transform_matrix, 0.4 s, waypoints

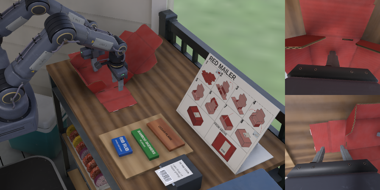R 524 -203 946, 5 14 -99, -1 99 13, 52. L 516 51 876, 1 -17 -99, 100 0 1, 0. Base. Camera -73 -1542 2043, 37 69 -62, 88 -47 1
right matrix: -0.999 -0.014 0.049 0.524 -0.008 0.991 0.135 -0.203 -0.051 0.135 -0.990 0.946; gripper: 0.052
left matrix: -0.002 1.000 0.006 0.516 0.985 0.003 -0.172 0.051 -0.172 0.006 -0.985 0.876; gripper: 0.000
base: 0.000 0.000 0.000

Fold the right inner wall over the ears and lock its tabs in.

right matrix: -1.000 -0.017 -0.002 0.519 -0.018 0.997 0.069 -0.258 0.000 0.069 -0.998 0.896; gripper: 0.064
left matrix: -0.003 1.000 0.001 0.514 0.984 0.003 -0.179 0.052 -0.179 0.001 -0.984 0.858
